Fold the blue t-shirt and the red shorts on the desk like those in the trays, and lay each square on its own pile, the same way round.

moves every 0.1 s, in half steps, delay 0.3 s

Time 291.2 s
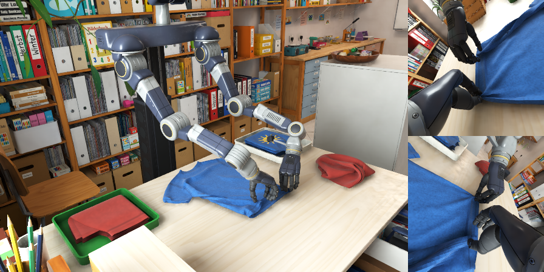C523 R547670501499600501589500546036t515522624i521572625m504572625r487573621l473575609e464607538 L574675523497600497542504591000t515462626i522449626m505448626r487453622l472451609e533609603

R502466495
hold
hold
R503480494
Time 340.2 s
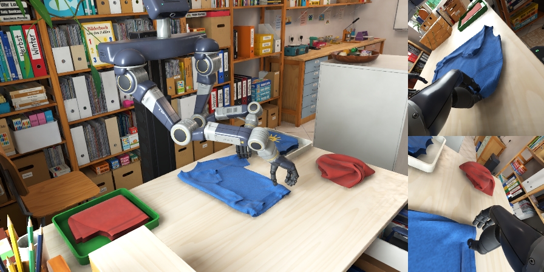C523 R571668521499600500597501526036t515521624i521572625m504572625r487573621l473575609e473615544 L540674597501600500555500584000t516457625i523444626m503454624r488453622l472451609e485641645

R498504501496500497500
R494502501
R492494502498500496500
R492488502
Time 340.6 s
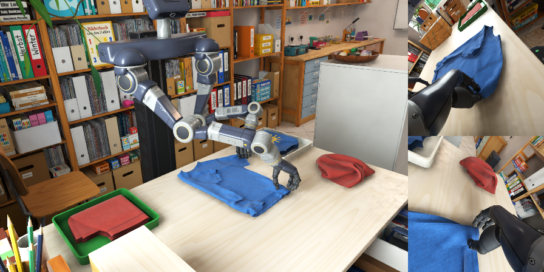C523 R573673521497600499597503525036t515521624i521572625m504572625r487573621l473575609e475613544 L540674597501600500555500584000t516457625i523444626m503454624r488453622l472451609e485641645

hold
hold
Rm500501501
Rt500505500i500496500m500497501r500496500l500497500
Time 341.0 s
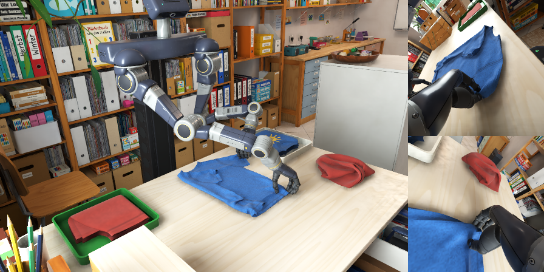C523 R573677522495600499597505525036t515521624i521572625m504572625r487573621l473575609e477611544 L540674597501600500555500584000t516457625i523444626m503454624r488453622l472451609e485641645

Rm500496501r500495500l500496500
Rt500505500i500495500m500496500l500496500
Rt500505500i500495500m500496500r500495500l500495500 L498502501
Ri500495500m500496500r500495500l500495500
Rt500505500i500495500m500496501r500495500l500495500
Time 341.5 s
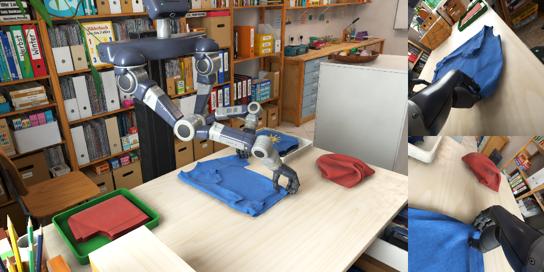C523 R573677522495600499597505525028t515525624i521569625m504568625r487569621l473571609e477611544 L540674597501600500555500584000t516457625i523444626m503454624r488453622l472451609e485641645

Rt500505500i500495500m500496501r500495500l500495500
Rt500505500i500495500m500496500r500495500l500494500
Rt500505500i500495500m500495500r500495500l500494500
Rt500506500i500494500m500495500r500495500l500494500
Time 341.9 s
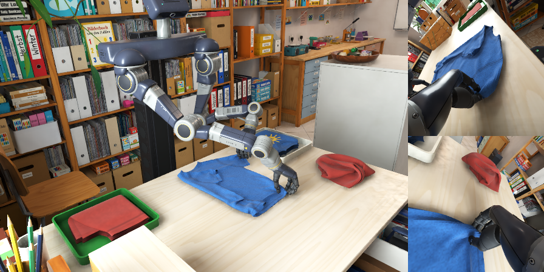C523 R573677522495600499597505525018t515530625i521563625m504563625r487563621l472565609e477611544 L540674597501600500555500584000t516457625i523444626m503454624r488453622l472451609e486641645

Rt500507499i500494499m500495500r500495500l500494500
Rt500507499i500493499m500495500r500495500l500494500
Rt500503499i500494500m500495500r500495500l500494500
Ri500494500m500495500r500495500l501494500
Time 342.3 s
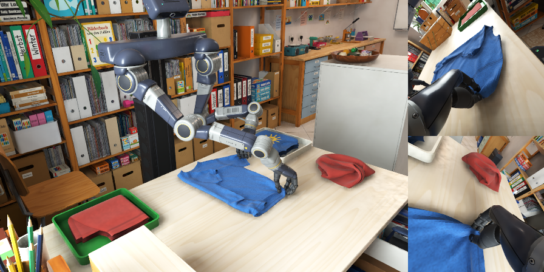C523 R573677522495600499597505525009t515534625i521558626m504558625r487556622l472558610e477611544 L540674597501600500555500584000t516457625i523444626m503454624r488453622l472451609e486641645

Ri500492498m500494499r500495500
Rm500494499r500496500
Ri499494498m500494499
Rt501517495i498491497m500497498
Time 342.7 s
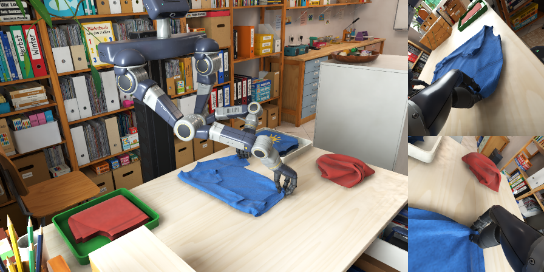C523 R573677522495600499597505525005t515533625i522554627m504553626r487550622l472550610e477611544 L540674597501600500555500584000t516457625i523444626m503454624r488453622l472451609e486641645

Rt503529489i498485494m501494496
Rt504538483i498479491m501491495
hold
Rm501490495
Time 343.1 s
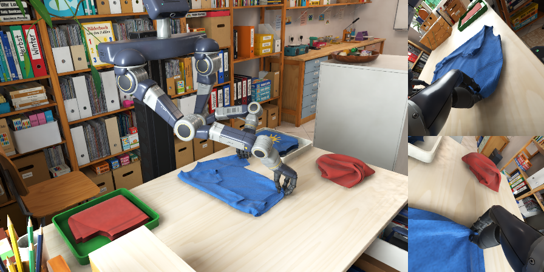C523 R573677522495600499597505525003t515533625i521552626m504551626r487547622l473549610e477611544 L540674597501600500555500584000t516457625i523444626m503454624r488453622l472451609e486641645

hold
Rt504537483
hold
hold
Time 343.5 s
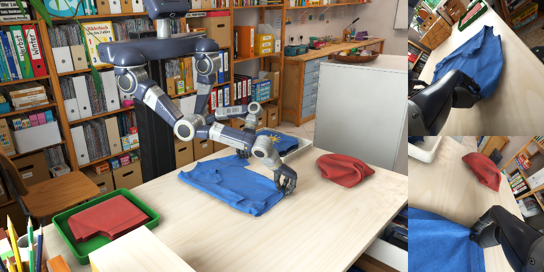C523 R573677522495600499597505525002t515534625i521551626m505551626r487547622l473549610e477611544 L540674597501600500555500584000t516457625i523444626m503454624r488453622l472451609e486641645

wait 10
R496478500 L495498498
R496476500 L491494496
R496472497498500492500 L487488493
R498468496 L486484491
R498464496498500492500i498479490 L483480486
R496462497497500490500 L480478484
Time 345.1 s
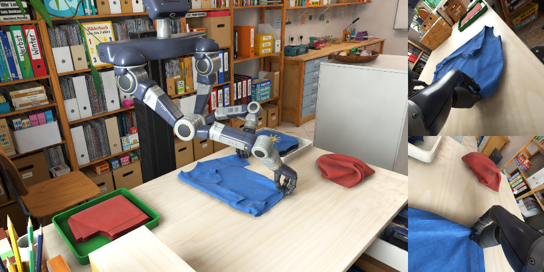C523 R573677522495600499597505525002t515534625i521551626m505551626r487547622l473549610e477611544 L539674597501600500555500584000t516457625i523444626m503454624r488453622l472451609e485641645

R496462497 L476474481
R498460496499502489500 L473472480499500503500
R498460496 L473472480
R496464497498500492500 L473474478
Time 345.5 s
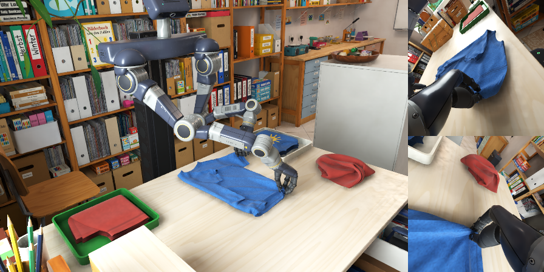C523 R573675521497600499597503525002t516535625i522552626m505552626r487547622l473549610e476612544 L536669594501600500555500584000t516457625i523444626m503454624r488453622l472451609e485641646

R498464496498500492500 L472476477
R497468495498500492500 L470478478
R497470495498500492500 L470476478
R494470494498500492500 L468476479
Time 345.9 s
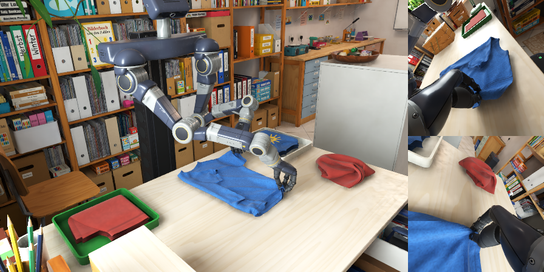C523 R573672521499600500597501525002t516535625i522552626m505552626r487547622l473549610e474614544 L531662589500600500555500584000t516457624i523444626m503454624r488453622l472451609e486641647

R492472493 L467476477
R492476493499500494500 L466478475
R491476491 L466480475
R489478492 L469484476
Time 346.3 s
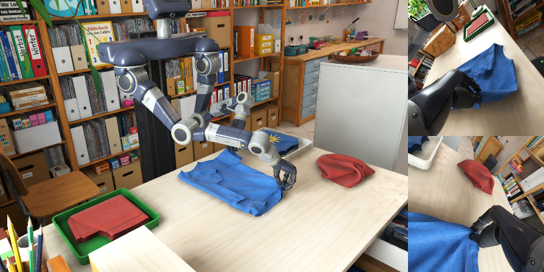C523 R572670520501600500597499525002t516535625i522552626m505552626r487547622l473549610e473615544 L525657583500600500555500584000t516457624i523444626m503454624r488453622l472451609e487641648

R489482492499500494500 L468488474
R490486494 L466492475
R488488495 L467500477
R488490495500500496500 L467508477
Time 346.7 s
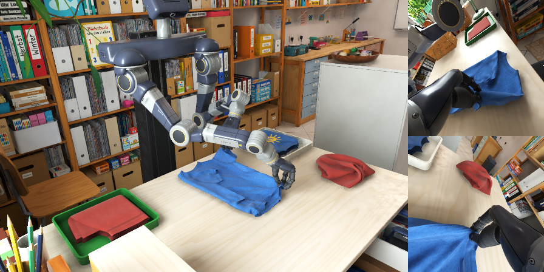C523 R571668518502600500597498525002t516535625i522552626m505552626r487547622l473549610e472617544 L518652577500600500555500584000t516457624i523444626m503454624r488453622l472451609e489641647

R488492495 L467516477
R488494495500500496500 L467520477
R488496495 L467524477
R488498495500500496500 L467526477
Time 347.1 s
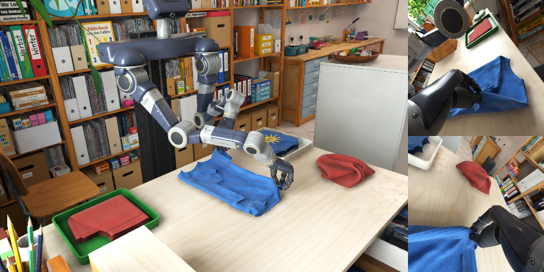C523 R569668517504600501597496525002t516535625i522552626m506552626r487547622l473549610e470618544 L512651572500600500555500584000t516457624i523444626m503454624r488453622l472451609e491641648

R488498495 L470528478
R488498495498500496500 L470528478
R488498495498500496500 L471526479
R489500497 L469526480
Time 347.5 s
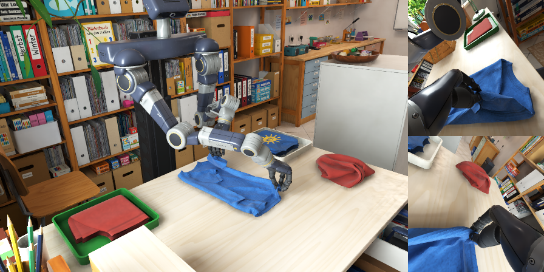C523 R567668515505600501597495525002t516535625i522552626m506552626r487547622l473549610e468620543 L506655567500600500555500584000t516457624i523444626m503454624r488453622l472451609e491641649

R489502497501500497500 L471528479501500497500
R488502495 L471528479503502496500
R488504495 L473528480504500498500
R490504498498500496500 L475526484504500498500
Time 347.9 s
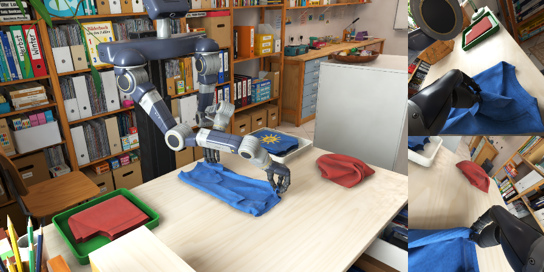C523 R566669514507600501597493525002t516535625i522552626m506552626r487547622l473549610e467621543 L500661561500600500555500584000t516457624i523444626m503454624r488453622l472451609e492641650

R491502500 L479522486
R491500500m499489494 L483518489501500497500
R493500499 L487516493501500497500
L489512497502500499500
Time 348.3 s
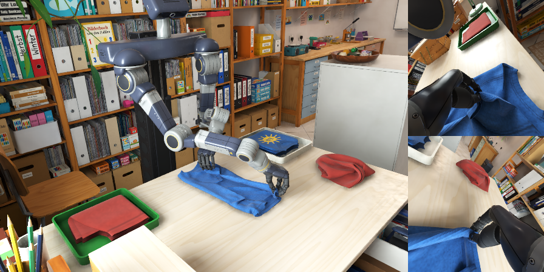C523 R564671512508600501597492525002t516535625i522552626m506552626r487547622l473549610e466622543 L494666556501600503555497583000t516457624i523444626m503454624r488453622l472451609e494641648

L493508499
R495496503
hold
hold
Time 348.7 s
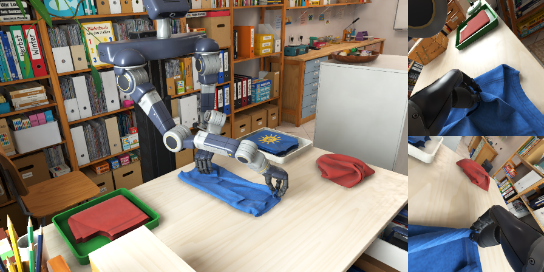C523 R564672512509600501596491525000t515537625i522552626m503550625r487547622l473549610e465622543 L492669554502600504555495583000t516457624i523444626m503454624r488453622l472451609e495641647

hold
hold
R495498503
hold
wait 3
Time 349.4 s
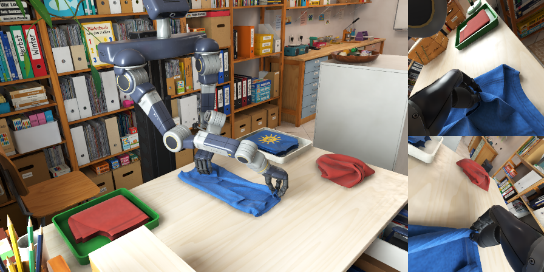C523 R564672512509600501596491525000t515537625i522552626m503550625r487547622l473549610e465622543 L492670554502600504555496583000t516457624i523444626m503454624r488453622l472451609e496641647

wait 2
Rt504530486i497481492m502493496r500502500l499502500 L496506502
R497496504500498500500t502515493i499497498m501502498r500508500l498508500 L496508500
R497496504499496503500t500497499i499508500m501511500r500519502l499515501 L496510500
R496496502497496504500t500490500i499514500m501511500r500513500l500517500 L496512500
R497494499496496502500t501488501i499514499m501513500r501507499l501510499 L494512501
Ri499509498m500507500r500505499l501506499 L494512501498500501500
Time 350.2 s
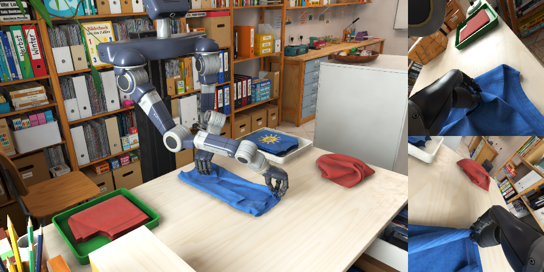C523 R564672512508600502596492525000t515538624i522553626m504552625r487550622l472551610e465622543 L492670554502600504555496583000t516457624i523444626m503454624r488453622l472451609e496641647

R498490501497498499500t500497500i500502499r500504500 L496510500
R498490501497496499500 L496508502
R498488501497498499500 L496506502
R498486501
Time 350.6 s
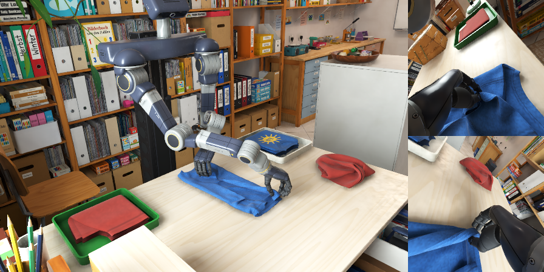C523 R564673512505600501596495528024t515527624i521567626m504566625r488564621l472567609e467620542 L491672553502600503555496583000t516457624i523444626m503454624r488453622l472451609e495641648

hold
hold
hold
hold
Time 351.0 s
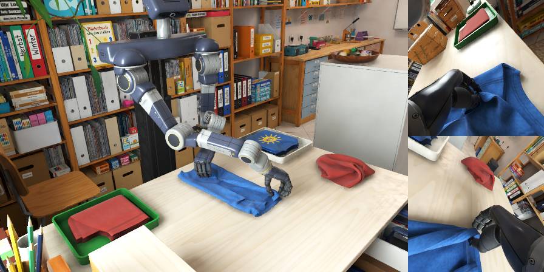C523 R564673512504600500595496530025t515527624i521567625m504567625r487567622l472569609e468619542 L491673553502600503555496583000t516457624i523444626m503454624r488453622l472451609e495641648

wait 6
R495486498498498496500
R491486496497494499500
R489486492496492500500
R485486490496492500500
R481486485497492499500
R478484485496494497500
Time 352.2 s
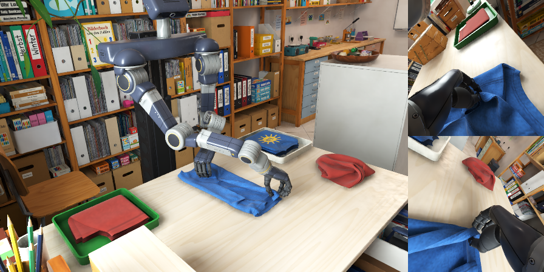C523 R563673512503600500595497532025t515527624i521567625m504567625r487567622l472569609e468619541 L491673553502600503555497583000t516457624i523444626m503454624r488453622l472451609e495641648

R479484482495496496500
R478486480
R478484480498498496500
R479484482
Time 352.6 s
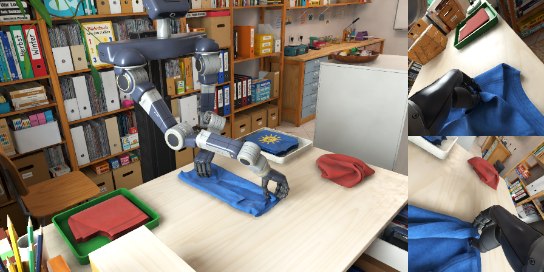C523 R559674509500600500593500537025t515527624i521567625m504567625r487567622l472569609e467619539 L491673553502600503555497583000t516457624i523444626m503454624r488453622l472451609e495641648

R479486482498498496500
R477486483
R479486486
R483488486
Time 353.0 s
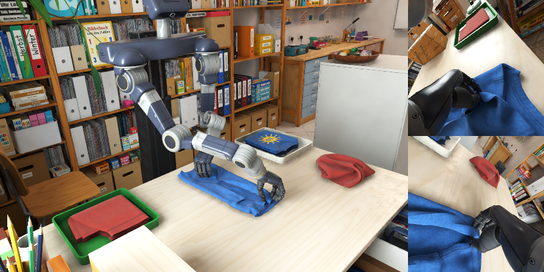C523 R554674505500600500592500539025t515527624i521567625m504567625r487567622l472569609e465620538 L491673553502600503555496583000t516457624i523444626m503454624r488453622l472451609e495641648

R485486490
R485484492
R484482495497500499500
R485478497
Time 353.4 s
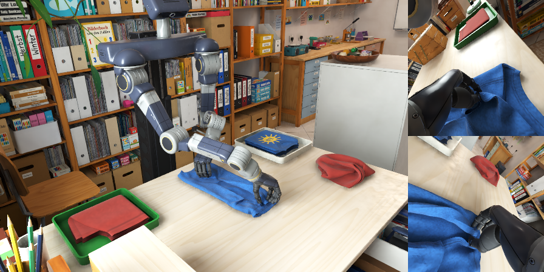C523 R550674501501600500592499539025t515527624i521567625m504567625r487567622l472569609e463621537 L491673553502600503555496583000t516457624i523444626m503454624r488453622l472451609e495641648

R486472499500500500500
R486470499
R487470500
R488472502
